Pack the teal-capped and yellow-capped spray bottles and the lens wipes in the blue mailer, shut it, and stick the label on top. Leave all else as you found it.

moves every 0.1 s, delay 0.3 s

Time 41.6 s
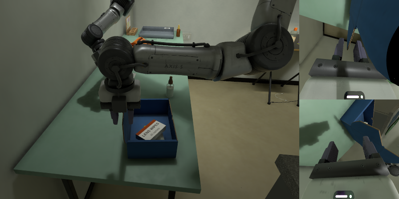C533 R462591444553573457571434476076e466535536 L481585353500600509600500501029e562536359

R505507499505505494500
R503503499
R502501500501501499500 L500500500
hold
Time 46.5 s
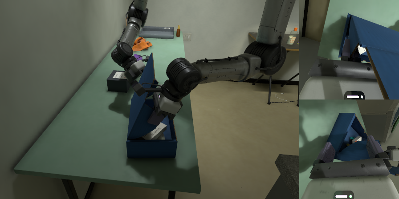C533 R500605431559569458556428460088e487547527 L503599368448586499492496600002e599557404

R498504508500498500500 L507514498496505516500
R486493512499494500500 L506515499497504515500
R472487510498490500500 L504514501498502514500
R465487503498486499500 L504512501499501512500
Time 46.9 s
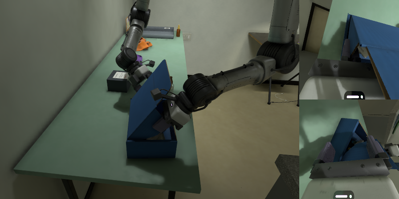C533 R502609433560569459557428461088e488548527 L506604366431573499498499600002e610555402

R466489494498484498500 L503507499
R472492485499483497500
R482499474499483497500 L501501500501500500500
R490505463499483496500
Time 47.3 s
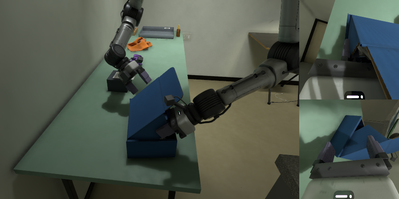C533 R489604435567567469562426474088e476545524 L507609367420560499499501600002e615554398

R496509457500483496500
R499510456501484496500
R503511462501487497500
R506511471501490497500
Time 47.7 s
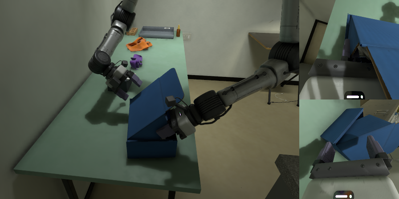C533 R483606419577562489562422493088e468548502 L507609367420560499499501600002e615554398

R508511482501493498500
R509510490500496499500
R507507497
R503503499500500500500
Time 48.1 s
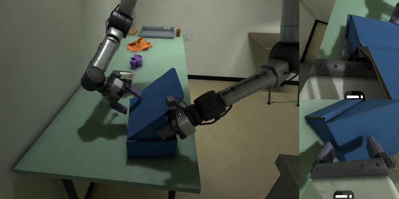C533 R485610408581559500559419500088e468548479 L507609367420560499499501600002e615554398

hold
hold
L500500500500500500524
hold
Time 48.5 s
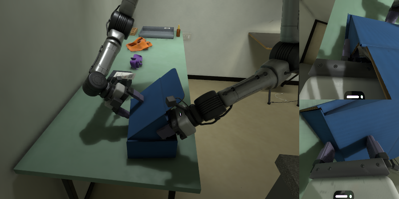C533 R486612407581559501559419501088e469548477 L507609367420560499499501600002e615554397

hold
hold
hold
hold
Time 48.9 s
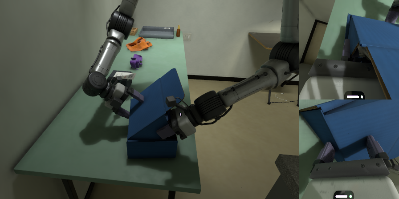C533 R486612407581559501559419501088e469548477 L507609367420560499500501600005e615554397

hold
hold
hold
hold
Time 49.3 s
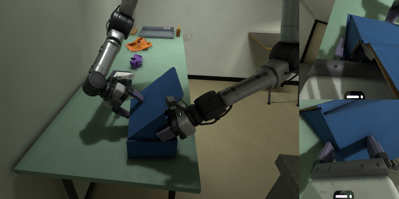C533 R486612407581559501559419501088e469548477 L507609367420560499499501600026e615554397

R500500501 L511492500
L523483502e524494508
L532474509499500498500
L532468517498500496500
L527464527498500494500
L522464534497500492500
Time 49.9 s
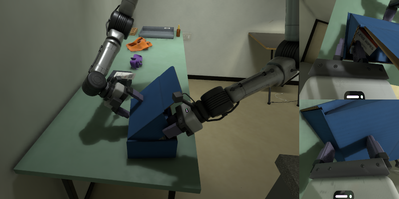C533 R486611407581558501558419501088e469548477 L517600369421562499500502600026e624551401

L519465537497499491500e511493547
L517465538497499489500
L512466539499499487500
L505468540501500485500
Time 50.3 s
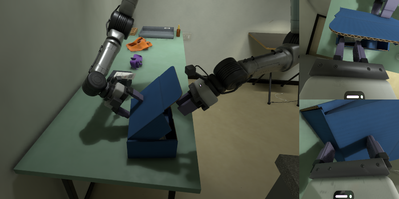C533 R486611407581558501558419501088e469548477 L526587381428569496500506600026e634548417

L493473541504500484500
L482479540506499483500e453509531
L478489532505498486500
L482500523504499490500
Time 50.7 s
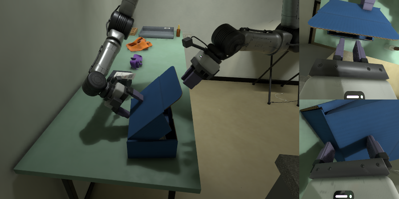C533 R486611407581558501558419501088e469548477 L530573397444583496500505600026e629547433

L497513511502500495500
R502501500500500501500 L511523504
R502501500500500502500 L517530502
R502501500500500502500 L514532501
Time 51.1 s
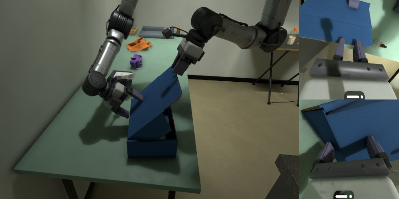C533 R486612407581559501559419501088e469548477 L524573407458591499498500600026e616549440

R502501500500499502500 L507533501
R503501500 L502533501
R505501500500500501500 L498533500
R506501500500500501500 L495531500
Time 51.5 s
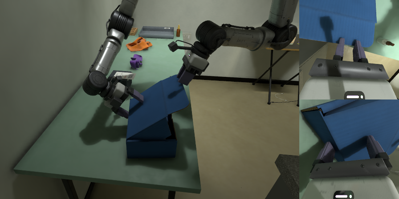C533 R486612407578562501562422501089e468548478 L531586408458591499498500600026e625546439

L492526500500500500500
R503501500500500500500 L490521500500500499500e487505501
L489516500500500497500
R503502500500500500500 L489514500500500496500
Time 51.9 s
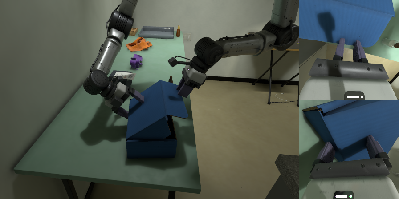C533 R486612407577564501564423501089e468548479 L530597408459591499499500600026e624547438

R503501500500500500500 L488511500500500496500
L487509500501500496500
R503501501500500500500 L487506500501500496500
R503502501500500501500 L488505500500500496500
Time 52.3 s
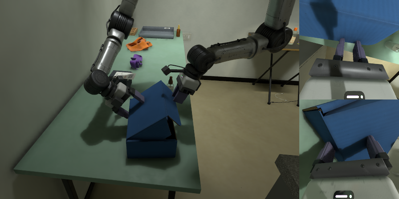C533 R486613407576565501565424501089e468548479 L526603408464593499499500600026e618549438

R503502501500500502500 L491505500500500496500
R503503501500500503500 L493507499500500496500
R503504501500500504500 L496508499500500497500
R504505500500500505500 L500509500500500497500
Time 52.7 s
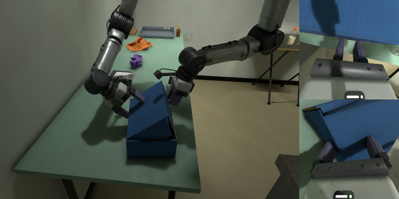C533 R487613407575566501566425501089e469548479 L522606408470596499498500600026e611551437

R504506501500500506500 L502508500500500498500
R503507500500500506500 L504508500500500498500
R503507501500500505500 L505507500500500498500
R503506501500500504500 L505506500
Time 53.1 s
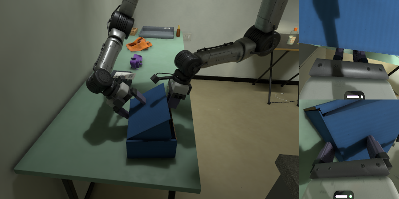C533 R487614407571571501571429501089e469549480 L522609408475597499498500600026e609552437

R502505501500500503500 L502504500
L500502500501500500500
hold
hold
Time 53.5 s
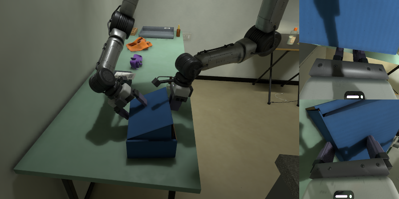C533 R488615407567575501575433501089e469549481 L524612408477597499498500600026e609552437

R502504501500500502500 L502499500
R502506501500500503500 L507499500
R503508501500500504500 L513498501
R503509501500500504500 L517495501
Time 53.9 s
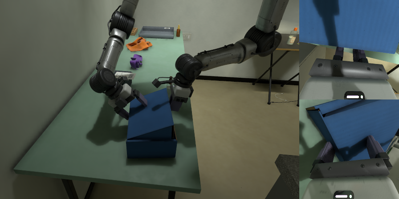C533 R488616407566575501575434501089e469549481 L524612408478598500498500600026e610552436

R503510501500500503500 L521489501
R502511501500500503500 L521484501
R502511501 L519481501
R502509501 L515480501
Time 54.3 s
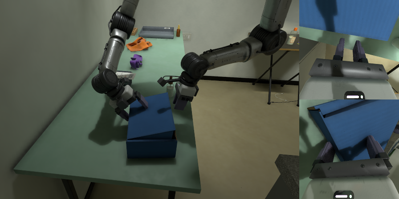C533 R488618407562578501578438501089e470549481 L531609408477597500498500600026e616550437

R501507501 L508487500
R501506501
L500500500
R501503501
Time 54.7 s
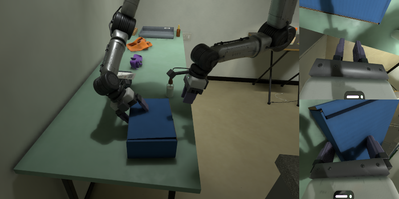C533 R488621407561579501579439501089e471550480 L537602408477597500498500600026e623548438

hold
hold
R494493501500500500490 L506489501
R486482502500500501490 L512477501
R481476508501500505474 L513473501
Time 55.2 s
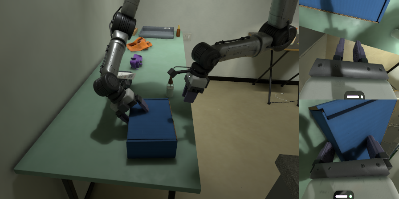C533 R488622407561579501579439501089e471550479 L537602408477597500498500600026e623548438

R482476516502500509500 L511477500
R489483528504501513500 L507486500
R495491536505501517500 L503496501
R500496540505501519500
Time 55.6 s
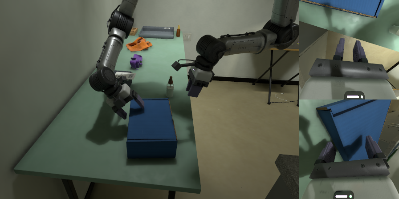C533 R483614410558582502582442500073e465548486 L541593408477597500498500600026e628545440

R500497539504502519500
R500497539503502519500
R500496539502502519500
R501496538502501519500
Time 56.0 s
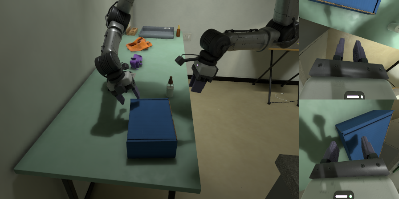C533 R481610425535593507594465496062e463546502 L543591408477597500499500600026e629545440

R501496537502501519500
R502495537501501519500
R502494537501501519500
R502494537501501519500
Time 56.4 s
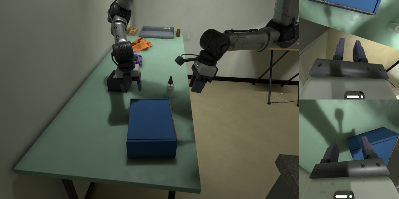C533 R482608441508599510599493492062e464543516 L543591408477597500499499600026e629545440

R502494536500501519500
R503493536500501520500
R503493536500501520500
R503493536499501520500
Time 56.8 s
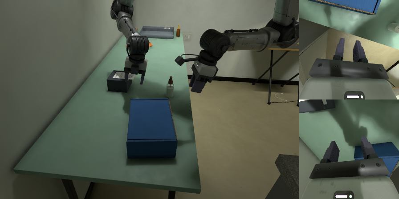C533 R483606457480597512597521491062e466539528 L543591408477597500498500600026e629545440

R502493536499501520500
R501493536499500519500
R500495534499500519500
R498499528500501515500
